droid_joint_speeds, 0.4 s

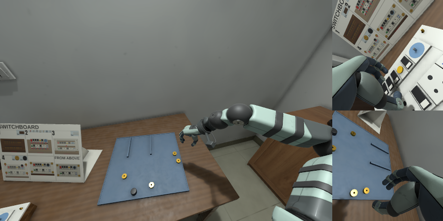R joints 136 65 58 122 52 -13 -73, 446 -214 970, -1 0 -100, 70 71 0, 35, tips 13 15 104, 20 63 105, 5 63 105, -9 34 56. L joints 126 106 73 80 69 -1 -122, 360 631 878, 3 11 -99, -100 6 -2, 30, tips 14 -11 97, 13 -71 99, 4 -37 73, -9 -34 55. Torso joints 664. Base. Camera 137 -21 1414, 78 -21 -59, -26 -97 0

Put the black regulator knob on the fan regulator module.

[0.00, 0.00, 0.00, 0.00, 0.00, 0.00, 0.00, 0.56, 0.000, 0.000, 0.000, 0.000, 0.000, 0.000, 0.000, 0.000, 0.000, 0.000, 0.000, 0.000, 0.00, 0.00, 0.00, 0.00, 0.00, 0.00, 0.00, 0.00, -0.003, 0.030, 0.003, 0.009, -0.025, 0.001, 0.004, -0.094, 0.037, 0.000, 0.000, 0.000, 0.000, 0.000, 0.000, 0.000]
